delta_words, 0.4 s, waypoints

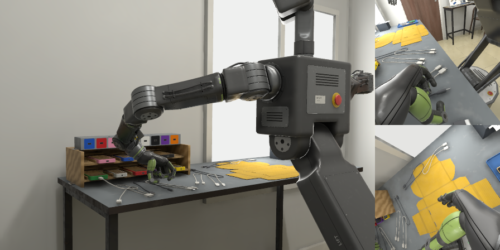R 461 33 1801, -72 42 -55, -5 77 64, 96, tips 15 -12 123, 21 106 124, 4 106 125, -13 107 122, -28 104 102. L -82 274 1312, 31 89 -34, -83 8 -55, 21, tips 17 -20 107, 17 -69 108, 6 -44 74, -10 -40 66, -22 -39 59. Base. Camera 303, 0 5 100, 100 -1 0

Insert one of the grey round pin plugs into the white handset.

R right 0 L right 10 down 9 away 16 tipnear 3 tipleft 4 close 5t500497500i501505500m500500500r500500499l500500500 B500500500
